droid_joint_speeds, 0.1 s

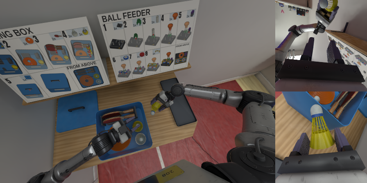R joints 30 62 -66 113 104 -49 68, 341 -202 994, -14 75 -65, 73 52 44, 65. L joints 20 39 -68 137 28 -30 5, 275 -27 1112, 23 -94 -26, 97 24 1, 36. Torso joints 529. Base. Head -21 67. Camera 215 -21 1654, 37 -14 -92, -35 -94 0

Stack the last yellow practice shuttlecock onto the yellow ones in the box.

[-0.05, -0.13, 0.02, 0.17, 0.58, 0.09, 1.13, 0.32, 0.00, 0.00, 0.00, 0.00, 0.00, 0.00, 0.00, 0.61, 0.000, 0.000, 0.000, 0.00, 0.00, 0.00]
